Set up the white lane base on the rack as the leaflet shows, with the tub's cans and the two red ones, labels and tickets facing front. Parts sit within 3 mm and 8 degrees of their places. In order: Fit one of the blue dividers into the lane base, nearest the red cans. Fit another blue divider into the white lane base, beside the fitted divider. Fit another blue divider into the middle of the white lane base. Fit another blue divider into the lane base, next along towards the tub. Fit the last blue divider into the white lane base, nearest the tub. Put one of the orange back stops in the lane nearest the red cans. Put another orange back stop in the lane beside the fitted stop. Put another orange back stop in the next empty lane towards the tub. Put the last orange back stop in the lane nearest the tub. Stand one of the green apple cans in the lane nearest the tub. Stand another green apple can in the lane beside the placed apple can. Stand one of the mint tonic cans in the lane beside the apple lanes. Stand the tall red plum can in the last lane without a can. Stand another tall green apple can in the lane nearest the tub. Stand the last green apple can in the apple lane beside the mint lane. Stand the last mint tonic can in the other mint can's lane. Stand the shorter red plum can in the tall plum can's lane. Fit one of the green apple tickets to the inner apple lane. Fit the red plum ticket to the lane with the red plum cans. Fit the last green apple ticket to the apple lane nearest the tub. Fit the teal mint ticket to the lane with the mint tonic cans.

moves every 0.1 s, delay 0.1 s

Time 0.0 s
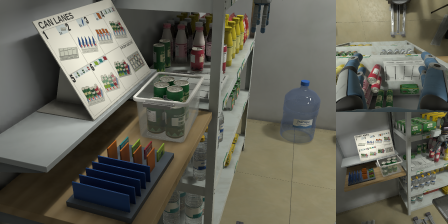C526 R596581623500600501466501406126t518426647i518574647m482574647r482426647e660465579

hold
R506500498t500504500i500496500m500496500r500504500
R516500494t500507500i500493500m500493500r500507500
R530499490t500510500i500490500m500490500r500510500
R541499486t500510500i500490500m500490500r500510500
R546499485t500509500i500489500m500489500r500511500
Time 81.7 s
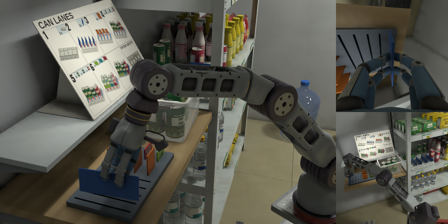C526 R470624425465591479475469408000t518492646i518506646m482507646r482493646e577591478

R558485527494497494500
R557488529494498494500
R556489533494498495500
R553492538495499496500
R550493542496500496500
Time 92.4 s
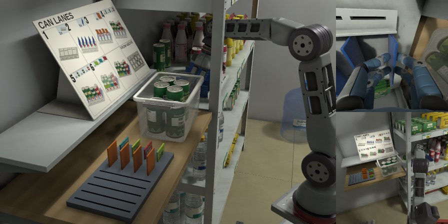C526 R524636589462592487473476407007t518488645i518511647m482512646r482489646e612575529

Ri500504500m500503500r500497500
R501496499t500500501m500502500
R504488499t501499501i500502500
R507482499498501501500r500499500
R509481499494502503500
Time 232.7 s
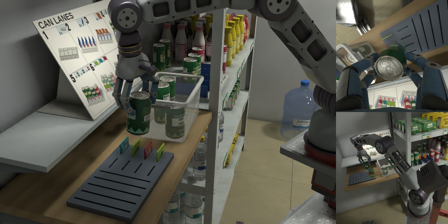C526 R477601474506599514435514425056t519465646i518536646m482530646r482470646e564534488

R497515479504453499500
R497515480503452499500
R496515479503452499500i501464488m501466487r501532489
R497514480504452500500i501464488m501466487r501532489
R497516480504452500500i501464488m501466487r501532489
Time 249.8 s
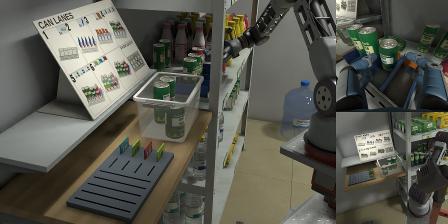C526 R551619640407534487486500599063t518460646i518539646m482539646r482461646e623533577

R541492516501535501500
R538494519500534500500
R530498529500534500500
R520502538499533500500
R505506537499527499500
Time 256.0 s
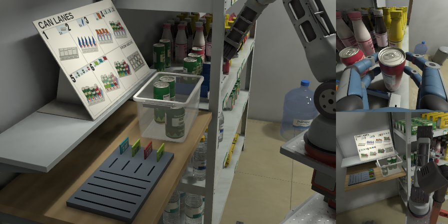C526 R566619660511533594599500488053t519466646i518535647m482535647r482465646e596526555

Rt500496500i500504500m500504500r500496500
Rt500492500i500508500m500507500r500493500
Ri500506500m500505500r500494500
Rt500496500
Ri500501500
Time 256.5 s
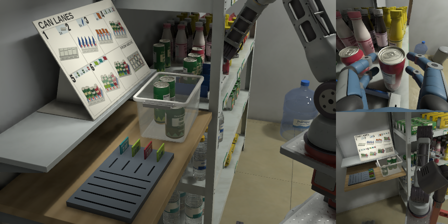C526 R566620660511533594599500488067t519458646i518541647m482541646r482459646e596526555

Rt500501500
R499499495
R498497485500499500500
R500496479504494501500
R504499481509486502500
R508504488513479503500
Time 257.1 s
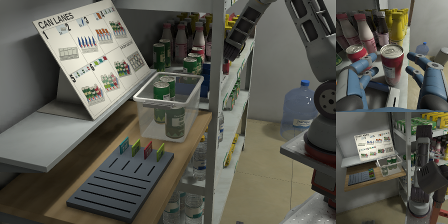C526 R566618654503528596600502497066t519459646i518541647m482541646r482459646e597523552

R510508495514474504500
R511510500513472505500
R512509503512471505500
R513508505511469504500
R513506507510468504500
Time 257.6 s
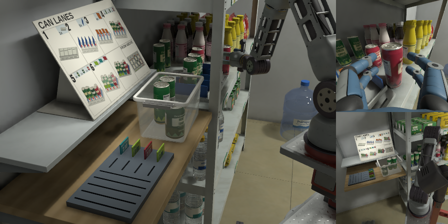C526 R569621653462508592592504538066t519459646i518541647m482541646r482459646e605527563

R513504509508467503500
R512502510507466501500
R512501512506466499500
R511499513504466497500
R510498515503466495500
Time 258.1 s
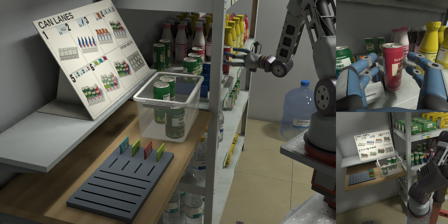C526 R573623655418498557557499582066t519459646i518541647m482541646r482459646e626537581

R509496516502466494500
R507495518502466493500
R505494518501467491500
R503494518501467490500
R502493517501468489500
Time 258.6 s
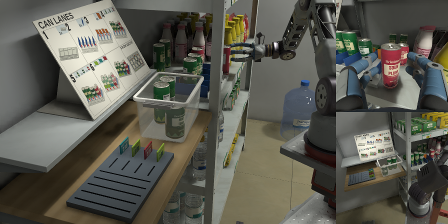C526 R577620662401510497496494600066t519459646i518541647m482541646r482459646e637552594

R500493516501469488500
R498493513501472488500
R496494511501475488500
R494496507501479490500
R492499504502482492500
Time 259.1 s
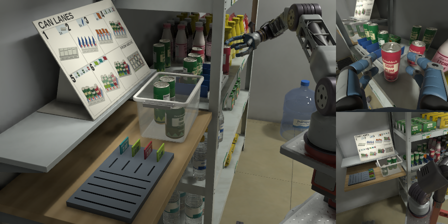C526 R577618667417530453451499587066t519459646i518541647m482541646r482459646e631575606

R492500501501488495500
hold
R499499500500499500500
hold
hold
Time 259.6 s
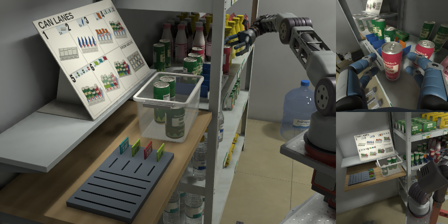C526 R575618667424535445441501581066t519459646i518541647m482541646r482459646e628584608

R495501496
R490503492
R486503490
R488502492
R488502492
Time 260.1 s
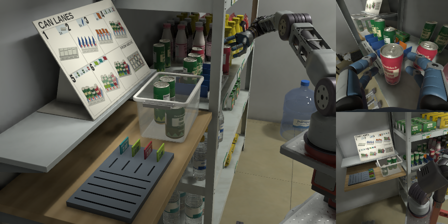C526 R571619665424534445442501581066t519459646i518541647m482541646r482459646e626580607

R490502492
R493502494
hold
hold
Rt500502500i500498500m500498500r500502500
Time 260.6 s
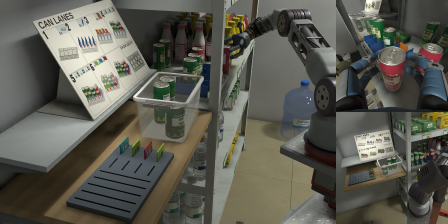C526 R568620662424535445442500581066t519459646i518541647m482541646r482459646e624575605

Rt500505500i500495500m500495500r500505500
hold
Rt500505500i500495500m500495500r500505500
Rt500505500i500495500m500495500r500505500
Rt500505500i500495500m500495500r500505500
Rt500505500i500495500m500499500r500505500
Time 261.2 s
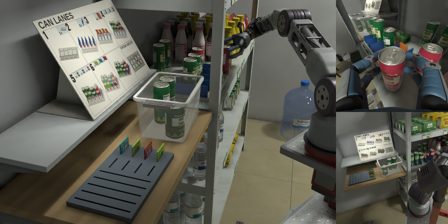C526 R568620662424535445442500581052t519466647i518535647m482535647r482466646e624576605

Rt500501500i500499500m500499500r500501500
Rt500510498i500486497m500486497r500513498
Rt500519495i500472492m500472492r500526493
R500499501t500526492i500463487m500463488r500535488
R501494501i500465488m500465488
R502488501t500525492
R502483501
R502484502
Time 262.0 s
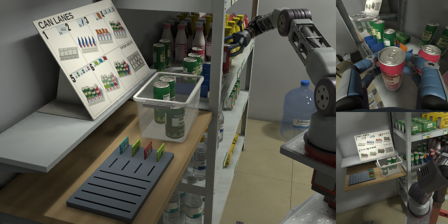C526 R568617662424535445442500581048t519468646i518532646m482532646r482468646e624575605

R501490501
hold
hold
hold
R509490497501506499500
R516481492502512499500
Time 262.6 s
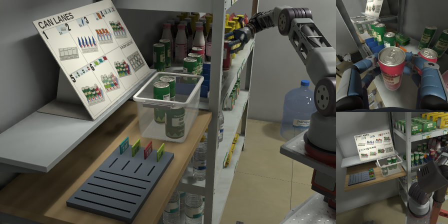C526 R568614663424535445442501581048t519468646i518532646m482532646r482468646e625571604

R519479481502516499500
R512490472500517498500
R510493465499518498500
R502495461499520499500
R492499456500522500500
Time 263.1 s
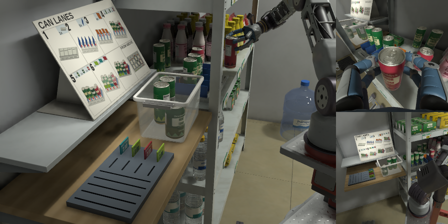C526 R574608653413537467465500594048t519468646i518532646m482532646r482468646e631545589

R482502459500521500500
R478502474500517500500
R482501489500511500500
hold
hold
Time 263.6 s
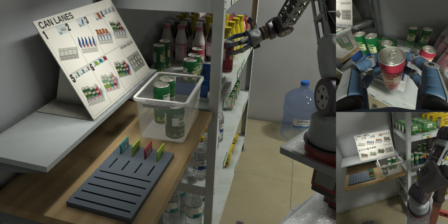C526 R566608638407536497497500600048t519468646i518532646m482532646r482468646e630526568

hold
hold
R490501503
R480502506500499501500
R472502508
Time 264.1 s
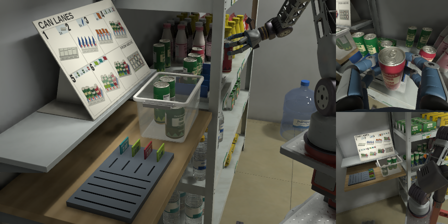C526 R564608639407536497496500600048t519468646i518532646m482532646r482468646e628527569

R473501509
R472501509
R473501510
R475503509
R478506508
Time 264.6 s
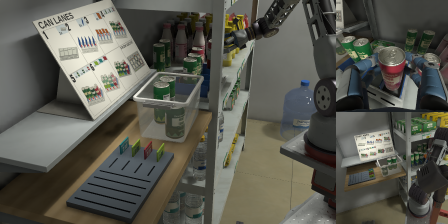C526 R550609644406535496495500600048t519468646i518532646m482532646r482468646e621531573

R481509507
R482510506
R484508506
R485508505
R489507504
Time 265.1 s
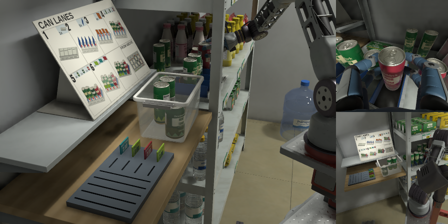C526 R541613647406535496496500600048t519468646i518532646m482532646r482468646e617535577

R493508502
hold
R499501500
R500501500
hold
hold
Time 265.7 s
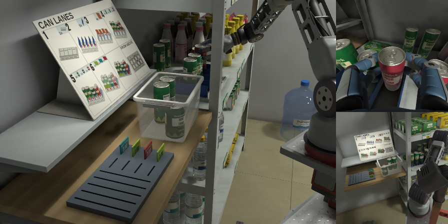C526 R538616648406535496496500600048t519468646i518532646m482532646r482468646e615537579

Rt500513497i500482496m500482496r500518496
Rt499500500i500499500m500499500r500501500
Rt500499500i500501500m500501500r500499500
hold
Rt501500500i500501500m500501500
Rt500499500r500499500
R500501500t500496500i500504500m500504500r500496500
Rt500496500
Ri500503500
Rt500499500i500501500m500501500r500499500
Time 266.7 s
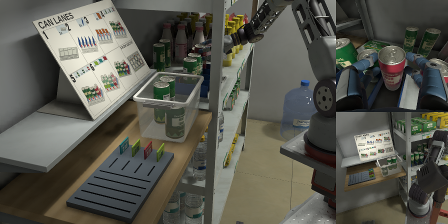C526 R538616648406535496496500600060t519462647i518538647m482538646r482462646e615537579

R504499500
R513497501
R524493500501501499500
R532489498503502499500
R533489487509506495500t499504500i500497500m500497500r500503500
R529493470518511489500i500495500m500495500r500505500
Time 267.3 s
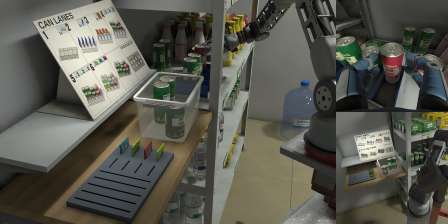C526 R548613648407536499498497600060t519462647i518538647m482538646r482462646e621531574

R521495451525515484500t500512498i500483497m500484498r500516497
R514498440527516482500t500501500i500498500m500498500r500502500
R510499434526514480500
R510497432523512477500
R513492433520508474500m500503501
